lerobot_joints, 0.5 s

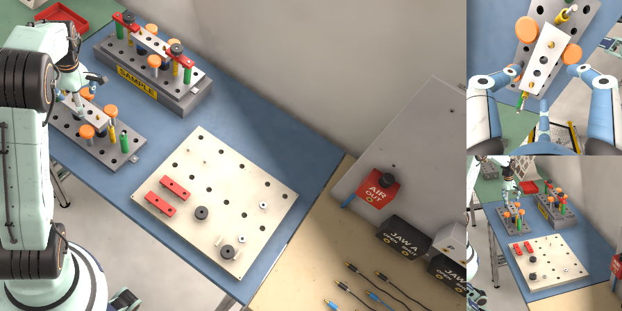R joints -39 19 104 -8 52 -133, 361 291 137, 1 -2 -100, -100 6 -1, 82, tips 0 -49 147, 43 24 147, -42 24 146. Torso joints 280. Base. Camera -61 -377 1149, 48 18 -86, 57 -81 16
{"j1.pos": -39.2, "j2.pos": 19.1, "j3.pos": 104.0, "j4.pos": -7.6, "j5.pos": 51.8, "j6.pos": -132.7, "grip.pos": 58, "thumb_x.pos": 0.0, "thumb_y.pos": -49.1, "thumb_z.pos": 147.0, "index_x.pos": 42.9, "index_y.pos": 24.4, "index_z.pos": 146.7, "middle_x.pos": -41.9, "middle_y.pos": 24.3, "middle_z.pos": 146.4, "t1.pos": 280.0, "forward.pos": 0.0, "left.pos": 0.0, "turn_left.pos": 0.0}

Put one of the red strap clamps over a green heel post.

{"j1.pos": -30.1, "j2.pos": 10.0, "j3.pos": 109.6, "j4.pos": -5.4, "j5.pos": 54.9, "j6.pos": -103.4, "grip.pos": 57, "thumb_x.pos": 0.0, "thumb_y.pos": -49.3, "thumb_z.pos": 146.9, "index_x.pos": 42.4, "index_y.pos": 24.1, "index_z.pos": 146.7, "middle_x.pos": -43.0, "middle_y.pos": 25.1, "middle_z.pos": 146.2, "t1.pos": 280.0, "forward.pos": 0.0, "left.pos": -0.1, "turn_left.pos": 0.0}
